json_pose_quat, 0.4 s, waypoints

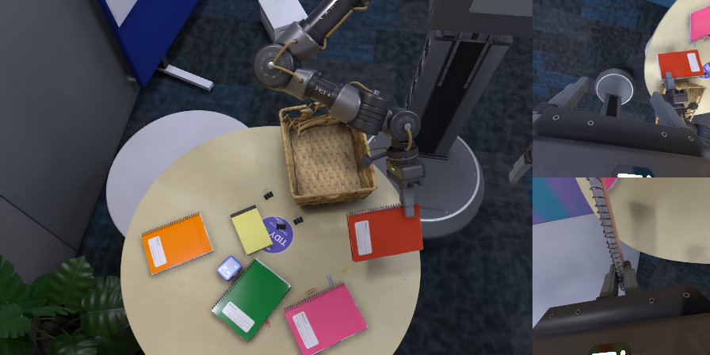R 506 -170 898, 69 25 -68, -64 -23 -73, 11. L 519 34 1133, 0 0 -100, 0 -100 0, 110. Camera 972 -365 1879, -45 -14 -88, -17 98 -6
{"right": {"position": [0.506, -0.170, 0.898], "rotation": [0.326, -0.751, 0.527, -0.227], "gripper": 0.011}, "left": {"position": [0.519, 0.034, 1.133], "rotation": [0.000, -1.000, 0.000, 0.001], "gripper": 0.110}}

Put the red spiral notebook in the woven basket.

{"right": {"position": [0.434, -0.245, 0.925], "rotation": [0.368, -0.863, 0.318, -0.139], "gripper": 0.000}, "left": {"position": [0.518, 0.034, 1.134], "rotation": [0.001, -1.000, 0.000, 0.000]}}
